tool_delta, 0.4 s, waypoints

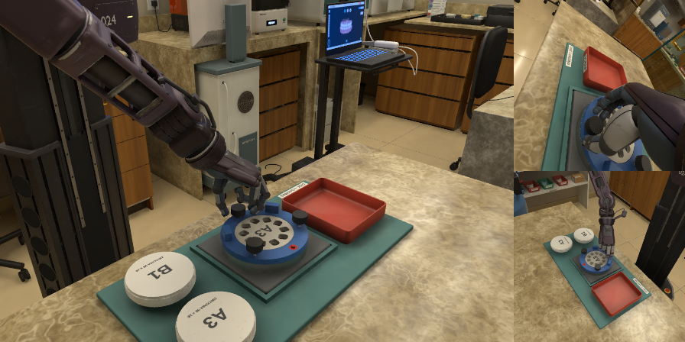R -30 363 581, -1 100 0, 96 1 28, 33, tips 13 16 104, 19 62 105, 5 61 105, -8 34 53, -18 33 47. Base. Camera 427, 0 45 89, 100 0 0

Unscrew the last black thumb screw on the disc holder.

R500497499500501595499t500500500i500500500m501500500r500500501l501500503 B500500500
